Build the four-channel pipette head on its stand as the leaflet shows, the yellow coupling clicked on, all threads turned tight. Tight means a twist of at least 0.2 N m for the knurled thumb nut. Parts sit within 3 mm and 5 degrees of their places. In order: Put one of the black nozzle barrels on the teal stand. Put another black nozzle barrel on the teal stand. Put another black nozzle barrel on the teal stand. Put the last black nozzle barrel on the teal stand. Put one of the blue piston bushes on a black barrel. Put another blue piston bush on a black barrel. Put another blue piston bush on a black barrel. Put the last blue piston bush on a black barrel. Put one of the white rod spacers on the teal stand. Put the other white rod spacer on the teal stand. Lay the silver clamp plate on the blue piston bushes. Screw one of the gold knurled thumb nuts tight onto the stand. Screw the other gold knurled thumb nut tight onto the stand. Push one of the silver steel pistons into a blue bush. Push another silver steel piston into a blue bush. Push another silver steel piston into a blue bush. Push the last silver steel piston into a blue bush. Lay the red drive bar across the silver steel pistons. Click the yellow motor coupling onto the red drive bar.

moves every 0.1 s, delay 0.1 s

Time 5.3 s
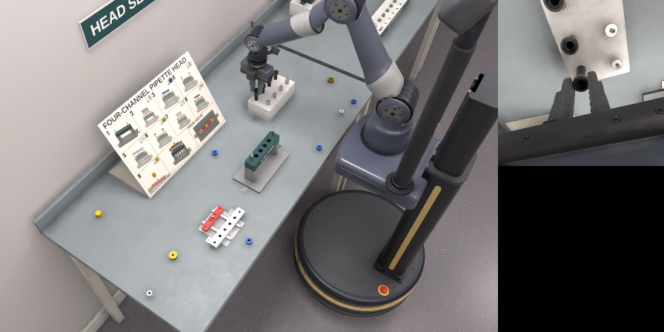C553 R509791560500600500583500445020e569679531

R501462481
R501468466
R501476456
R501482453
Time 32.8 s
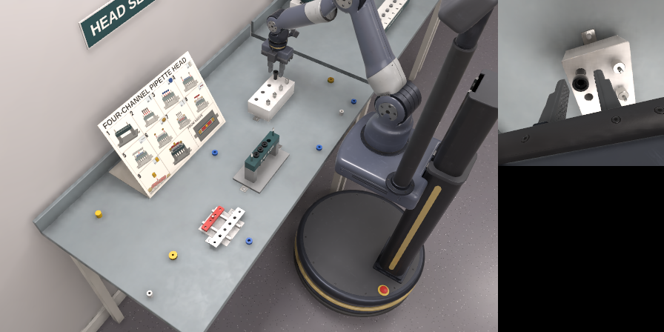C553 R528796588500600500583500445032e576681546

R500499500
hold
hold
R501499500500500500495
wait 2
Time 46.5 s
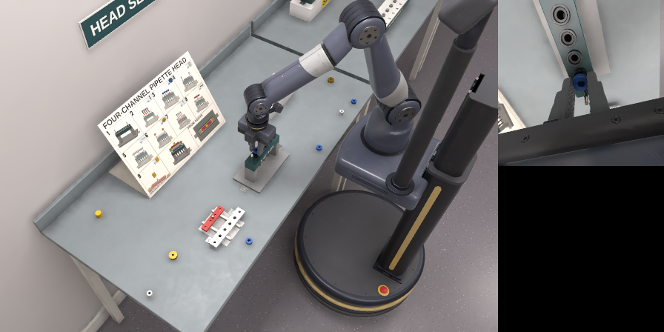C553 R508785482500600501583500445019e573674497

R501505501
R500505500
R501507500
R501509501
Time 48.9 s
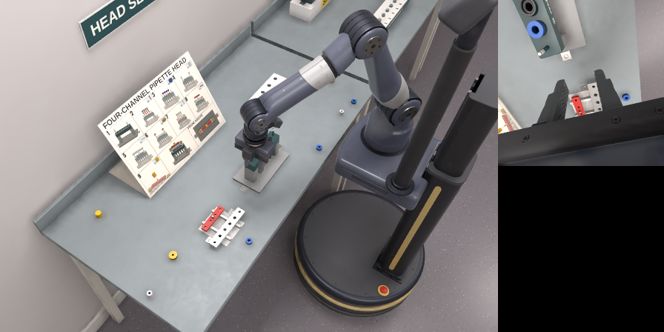C553 R506780459500600501584500445038e573675489

R496521455
R496522457
R497523457
R497524457
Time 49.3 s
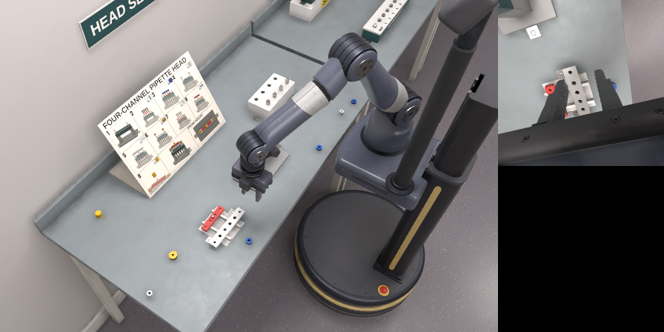C553 R504790440500600501584500445038e566684477

R497525459
R497525465
R498524470
R499520480
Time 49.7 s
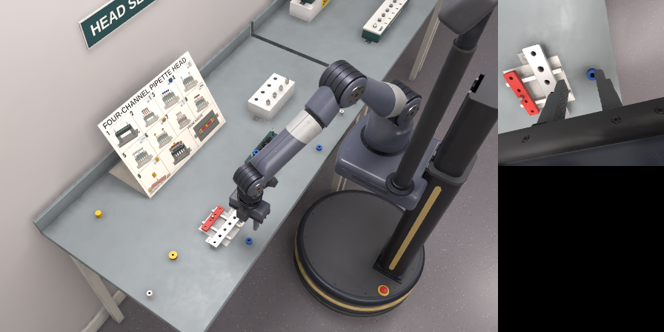C553 R502801422500600501584500445038e561695466

R500515488
R500508495
hold
hold
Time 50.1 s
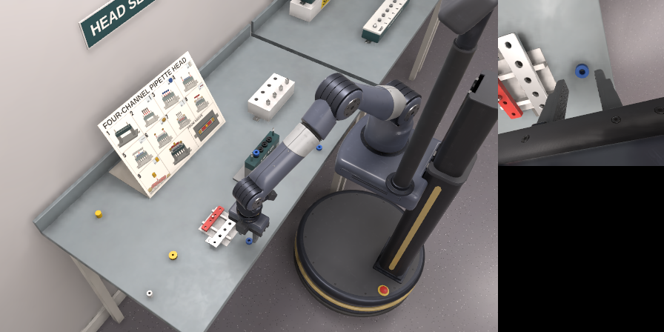C553 R502807418500600501584500445038e559702461

hold
hold
R502507501
R502514501
R502516500
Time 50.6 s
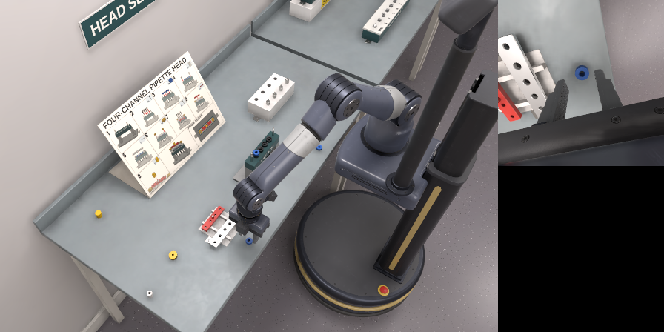C553 R502809418500600501584500445038e558702461

R501514500
R501511501
R500507501
hold
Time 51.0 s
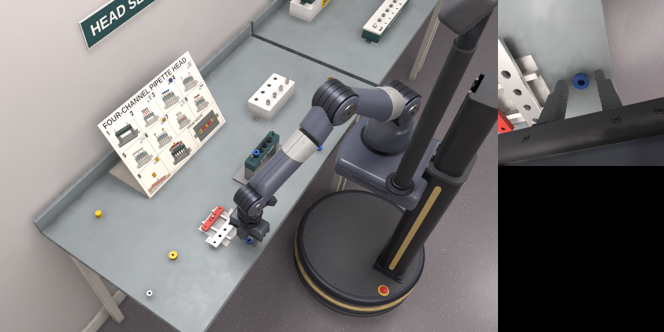C553 R502815418500600501584500445038e557705459

hold
R501500500499500500462
hold
hold
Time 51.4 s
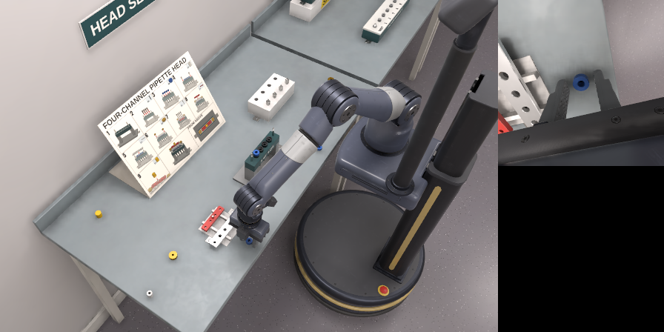C553 R502815418500600500584500445031e557706459

hold
hold
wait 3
R501488502
R501476505
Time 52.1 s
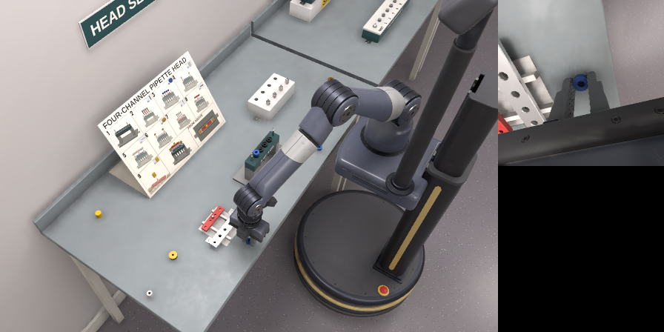C553 R502815418500600500584500445020e557706459

R502467516
R504465527
R506465537
R507468542
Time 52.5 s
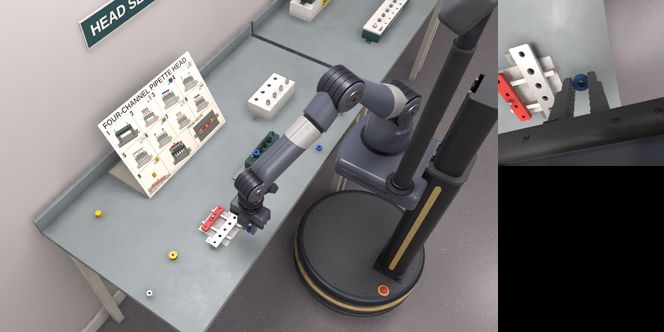C553 R503803424500600500584500445020e560696465

R506470546501501500500
R506472547
R507474548
R507476548
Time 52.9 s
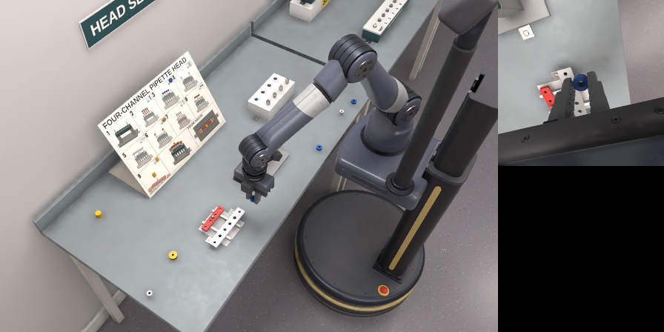C553 R506790443500600500583500444020e567683478

R507478550
R507480550
R508483552
R508488552
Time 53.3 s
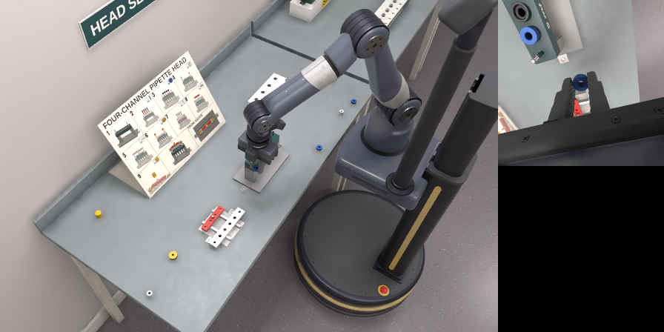C553 R508780464500600500583500445020e575674490

R507496548
R505505540
R504512526
R502514512
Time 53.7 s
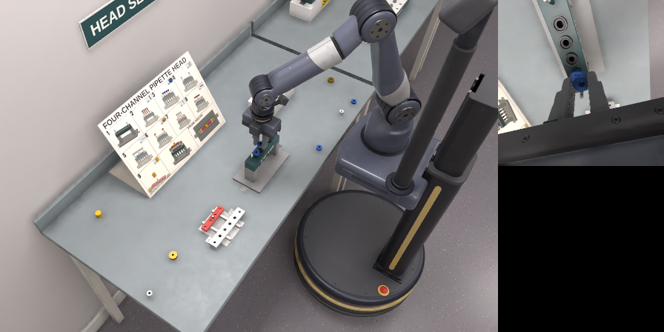C553 R511778485500600500583500444020e579670499

R501509504
hold
R501500501
hold
